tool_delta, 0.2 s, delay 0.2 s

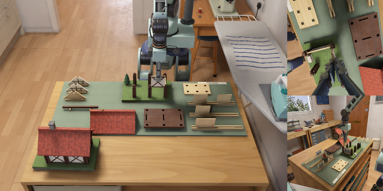R 70 911 1182, 0 100 -1, -1 -1 -100, 3. Base. Camera 1069, 0 66 75, 100 0 0

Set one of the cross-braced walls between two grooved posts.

R500500510500500500497 B500500500
